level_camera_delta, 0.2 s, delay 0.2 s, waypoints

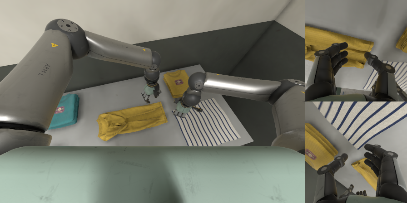R 175 638 310, 3 97 24, -33 24 -91, 42, tips 0 -31 145, 23 29 147, 0 29 147, -23 29 147. L -6 632 390, -1 100 -1, 92 1 39, 42, tips 0 31 145, 23 -29 147, 0 -29 147, -23 -29 147. Base. Head 0 60. Camera 1550, 0 87 49, 100 0 0

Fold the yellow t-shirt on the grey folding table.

R473508489491528507502t500499500i500500500m500501500r500500500 L514516502500500500502t500501500i500500500m500499500r500499500 B500500499 E500499
